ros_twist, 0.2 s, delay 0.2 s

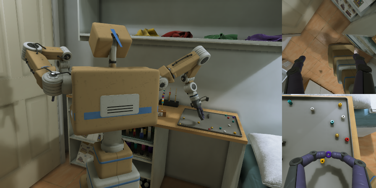R 3 -639 47, -35 -33 -88, -69 72 0, 11, tips 0 -15 129, 0 13 130. L 409 216 137, 0 0 -100, 0 -100 0, 126, tips 0 75 146, 0 -74 147. Base. Camera -936 276 521, 88 -41 -25, -41 -91 5

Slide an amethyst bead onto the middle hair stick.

right_twist: {linear: {x: 0.218, y: -0.015, z: 0.079}, angular: {x: 0.01, y: 0.02, z: 1.14}}
right_gripper: {position: 0.000}
right_thumb: {thumb_x: 0.000, thumb_y: 0.000, thumb_z: 0.000}
right_index: {index_x: 0.000, index_y: 0.000, index_z: 0.000}
left_twist: {linear: {x: 0.000, y: 0.000, z: 0.000}, angular: {x: 0.00, y: 0.00, z: 0.00}}
left_gripper: {position: 0.126}
left_thumb: {thumb_x: 0.000, thumb_y: 0.000, thumb_z: 0.000}
left_index: {index_x: 0.000, index_y: 0.000, index_z: 0.000}
cmd_vel: {linear: {x: 0.000, y: 0.000}, angular: {z: 0.00}}
